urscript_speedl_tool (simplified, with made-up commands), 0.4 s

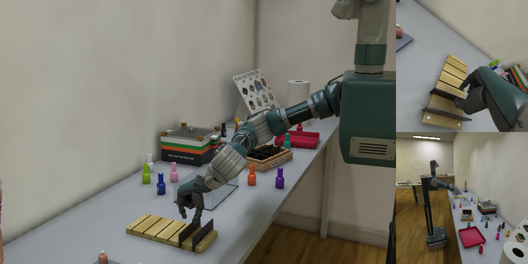R -32 527 1008, -7 100 6, -79 -9 61, 11, tips 15 28 124, 15 65 126, 6 43 74, -10 40 66, -21 39 60. Base. Camera 1488, 0 27 96, 100 2 0

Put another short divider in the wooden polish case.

speedl(in_tool([-0.001, -0.007, 0.063, 0.00, 0.00, -0.02]), a=5)
rq_move(251)
set_thumb([0.000, 0.009, 0.000])
set_index([0.003, -0.016, 0.000])
set_middle([0.000, 0.000, 0.000])
set_ring([0.000, 0.000, 0.000])
set_little([0.000, 0.000, 0.000])
set_base([0.000, 0.000, 0.000])
